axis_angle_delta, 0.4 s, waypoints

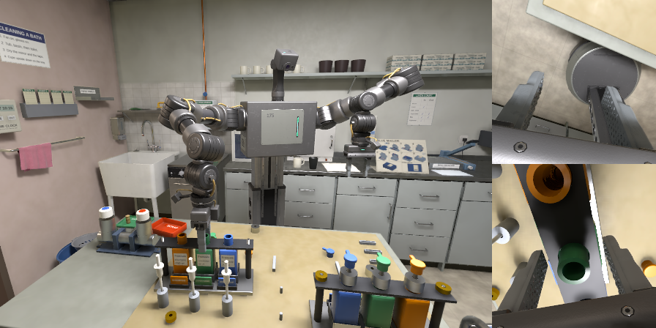R 596 -402 147, 0 0 -100, -97 25 0, 58. L 398 235 262, 0 0 -100, -18 -98 0, 60. Base. Camera 1252 -407 553, -95 19 -25, 20 98 0

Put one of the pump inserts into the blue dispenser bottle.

right position: 2.2 -1.1 4.8; rotation: 0.61 -0.26 -0.75 5.3
left position: 0.0 0.0 0.0
base: 0.0 0.0 0.0
